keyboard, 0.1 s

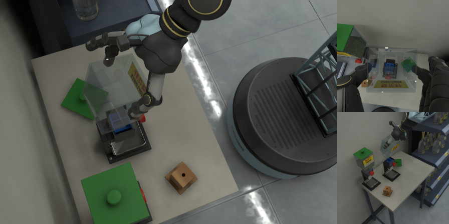R -41 704 300, -52 81 -27, -44 2 90, 106, tips 0 -68 176, 30 100 174, 0 61 178, -30 104 173. Camera 1075, 7 94 32, 100 -8 0

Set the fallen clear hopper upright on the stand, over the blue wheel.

> f3 s3 e1 x15
